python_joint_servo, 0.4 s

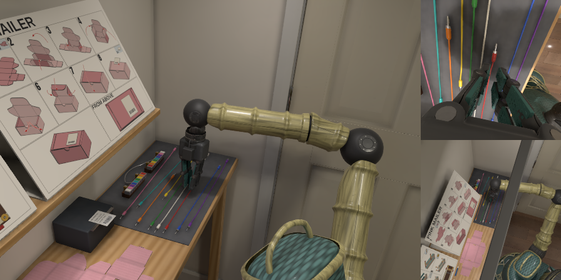R joints 160 40 41 99 -36 -89 106, 626 -249 47, -4 12 -99, -94 -35 0, 15. Torso joints 98. Base. Camera -118 454 763, 60 -64 -48, -70 -71 6
arm.servo_j([2.797, 0.705, 0.707, 1.736, -0.634, -1.554, 1.855])
arm.gripper.move(0.015)
torso.move(0.098)
base.move(0.000, 0.000, 0.000)

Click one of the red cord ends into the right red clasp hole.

arm.servo_j([2.782, 0.717, 0.713, 1.730, -0.648, -1.564, 1.790])
